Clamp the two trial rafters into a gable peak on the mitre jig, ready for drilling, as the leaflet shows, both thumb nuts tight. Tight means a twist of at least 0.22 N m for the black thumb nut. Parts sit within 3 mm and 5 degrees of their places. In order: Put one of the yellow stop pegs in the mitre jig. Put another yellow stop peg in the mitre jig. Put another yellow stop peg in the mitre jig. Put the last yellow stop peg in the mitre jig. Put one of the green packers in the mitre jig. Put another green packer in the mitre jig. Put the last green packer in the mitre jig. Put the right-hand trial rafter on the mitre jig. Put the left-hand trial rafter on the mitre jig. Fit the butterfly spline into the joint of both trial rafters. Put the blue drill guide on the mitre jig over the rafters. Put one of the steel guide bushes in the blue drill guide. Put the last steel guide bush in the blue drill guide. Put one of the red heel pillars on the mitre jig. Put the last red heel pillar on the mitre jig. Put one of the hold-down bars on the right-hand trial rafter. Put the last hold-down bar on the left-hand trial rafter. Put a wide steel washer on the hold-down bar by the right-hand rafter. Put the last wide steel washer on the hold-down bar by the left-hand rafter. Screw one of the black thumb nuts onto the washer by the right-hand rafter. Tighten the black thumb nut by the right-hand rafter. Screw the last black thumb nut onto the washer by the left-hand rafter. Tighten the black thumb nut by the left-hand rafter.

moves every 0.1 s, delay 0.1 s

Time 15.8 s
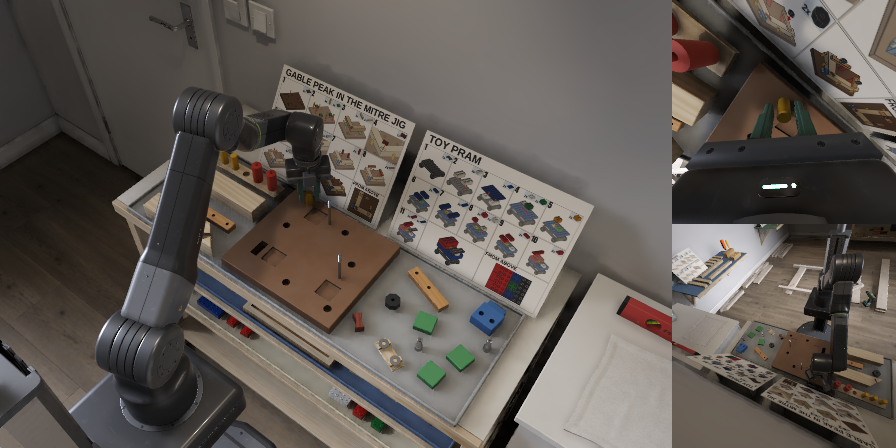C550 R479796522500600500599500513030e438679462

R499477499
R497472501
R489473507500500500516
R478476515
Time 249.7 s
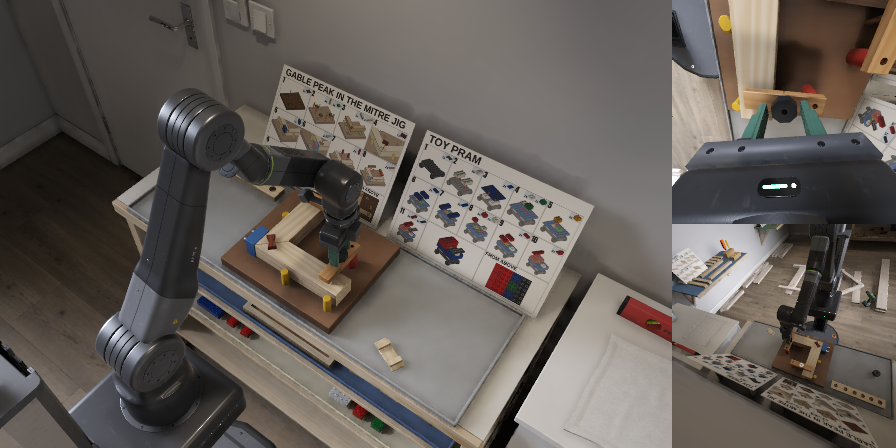C550 R498779460500600500527500596046e444654425

R499499500500451500500
R499499500500470500500
R499499499500489499500
hold
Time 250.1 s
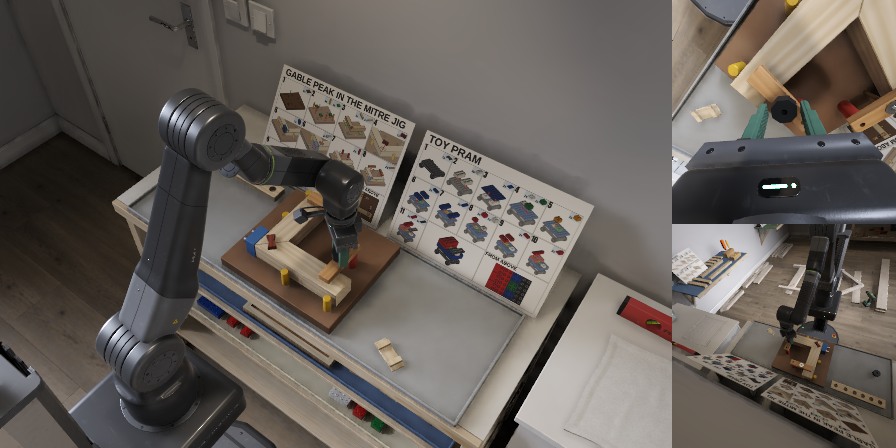C550 R499779460500600500472500596046e444654425

R499499499500500500480
hold
hold
hold
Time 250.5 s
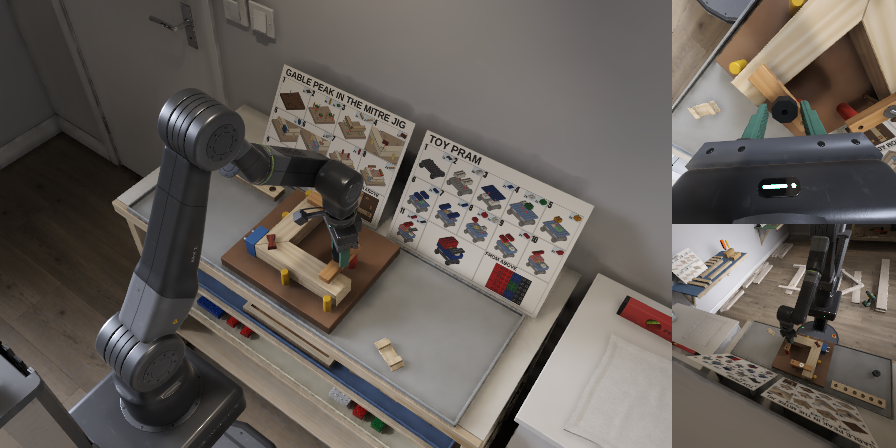C550 R498779461500600500471500596035e444654425

hold
hold
R499499499500504500500
R499499499500523500500
R499499499500544500500
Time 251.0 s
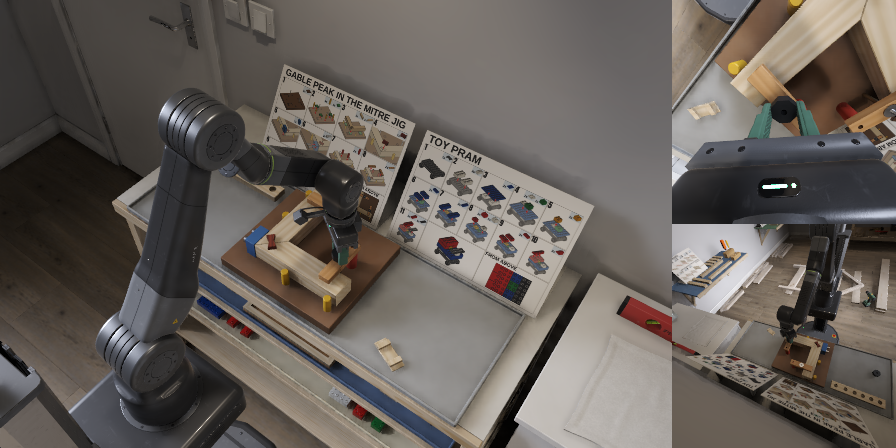C550 R498779461500600500477500597034e444654425

R499499499500553500500
R499499499500554500500
R499499499500554500500
R499499499500555500500
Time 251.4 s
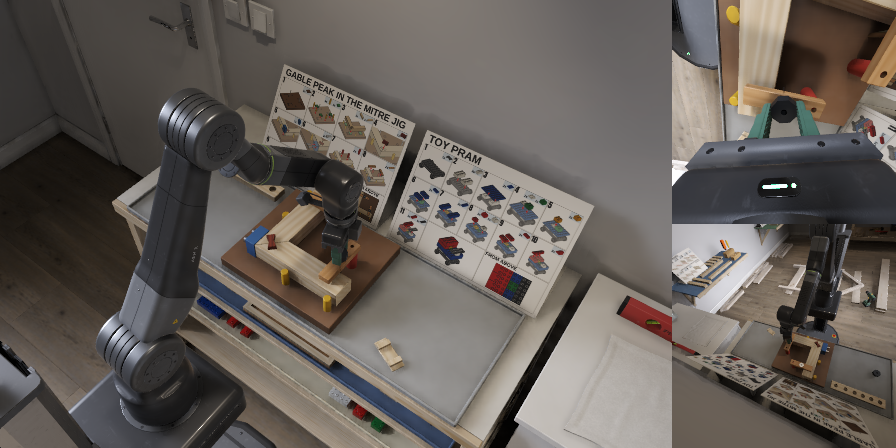C550 R498779460500600500553500585034e444654425

R499499499500555500500
R499499499500555500500
R500499499500555500500
R500499499500554500500
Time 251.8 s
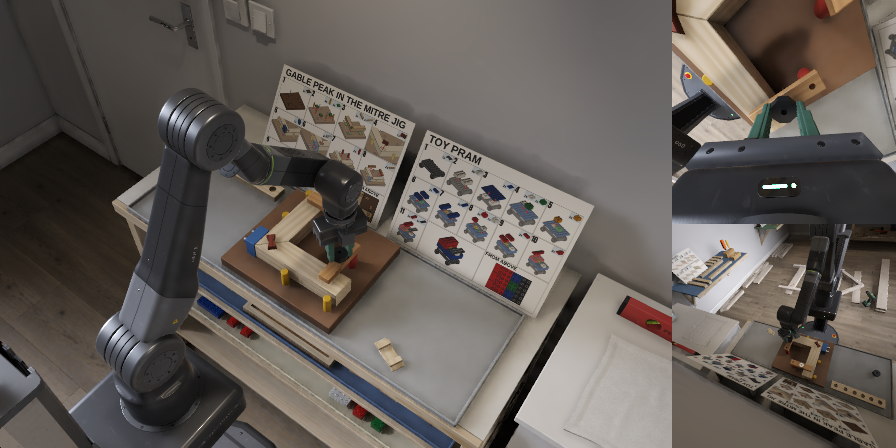C550 R498779460500600500598500519034e444654425

R500499499500554500500
R500499499501555500500
R500499499501555500500
R500499499500555500500
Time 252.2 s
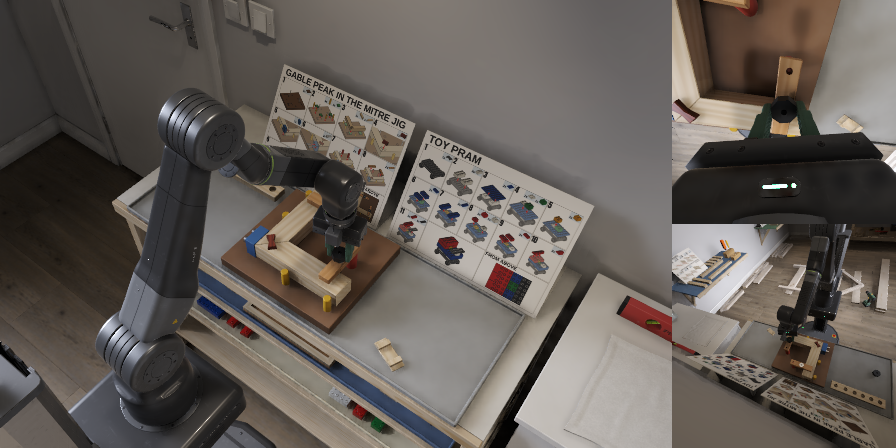C550 R498779460500600500581500441034e444654425

R500499499500554500500
R500499499501554500500
R500499499500555500500
R500499499500555500500
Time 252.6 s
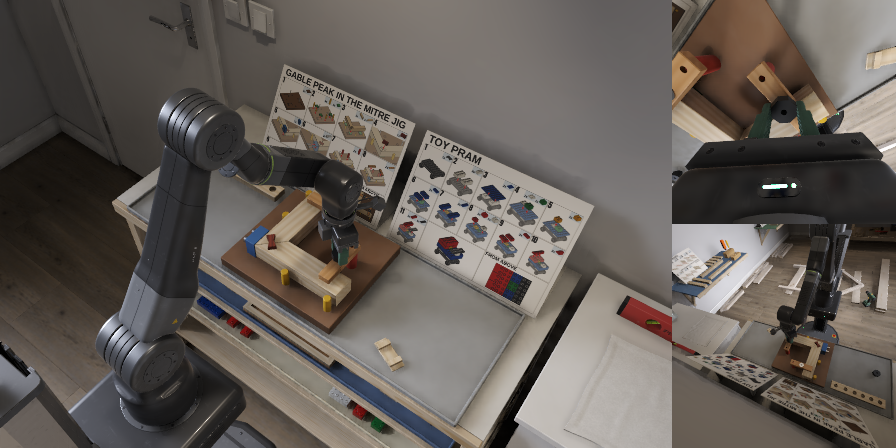C550 R498780461500600500512500401034e444655425

R500499499501555500500
R500499499501555500500
R500499499500555500500
R500498498500555500500
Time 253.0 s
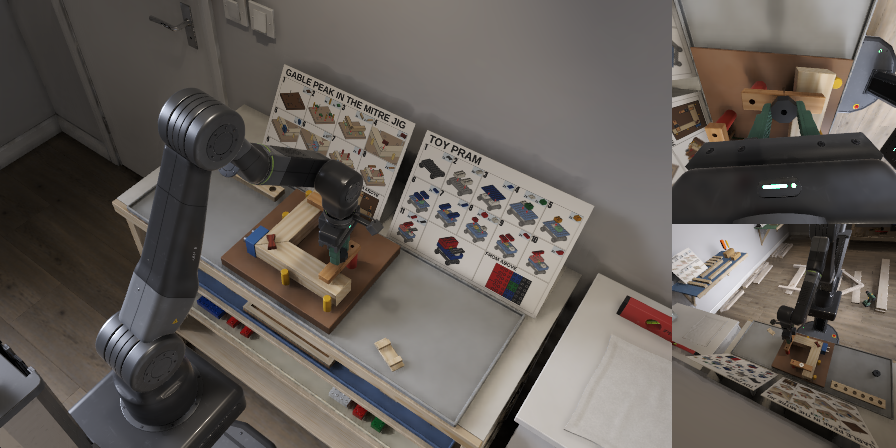C550 R498780461500600500435500424034e444655425

R500498498500555500500
R500498498500551500500
R500498498500532500500
R500498498500513500500
